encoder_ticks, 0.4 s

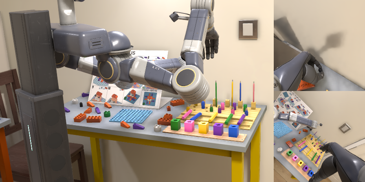R joints 77 87 -43 101 103 -100 -6, 401 -321 313, 0 0 -100, 82 57 0, 96, tips 15 -12 123, 21 106 124, 4 106 125, -13 107 122, -28 104 102. L joints -37 70 51 27 -88 -76 109, 694 54 40, 35 -6 -93, -18 -98 -1, 3, tips 15 -33 124, 16 -59 125, 7 -44 63, -10 -41 57, -22 -41 51. Torso joints 495. Base. Camera -640 -1246 600, 59 76 -27, 78 -63 -7
2923,3042,1557,3194,3218,914,1977,96,15,-12,123,21,106,124,4,106,125,-13,107,122,-28,104,102,1625,2850,2626,2358,1052,1181,3289,3,15,-33,124,16,-59,125,7,-44,63,-10,-41,57,-22,-41,51,495,0,0,2048

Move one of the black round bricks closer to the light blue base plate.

2924,3042,1557,3194,3218,914,1977,96,15,-12,123,21,106,124,4,106,125,-13,107,122,-28,104,102,1580,2870,2617,2454,1069,1142,3195,0,16,-44,121,18,-49,122,7,-44,63,-10,-43,56,-22,-42,50,495,0,0,2048
